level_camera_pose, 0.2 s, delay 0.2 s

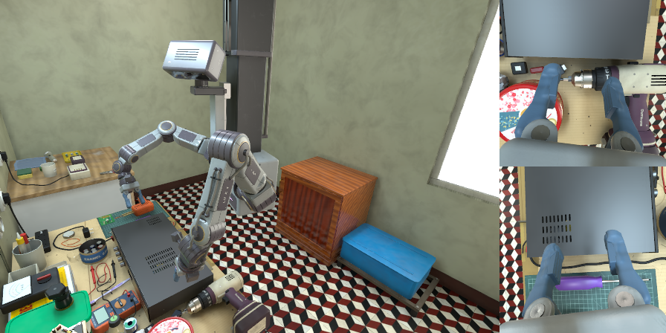R -485 598 984, 45 76 -47, -68 -5 -73, 45. L -167 601 589, -24 89 39, 90 5 44, 45. Base. Camera 758, 2 38 93, 100 -4 0
R379650496545576453432495427045 L458650397476589539590505544045 B500500500

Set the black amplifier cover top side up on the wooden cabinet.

R374654502544571444421500438045 L456653399469586539579500562045
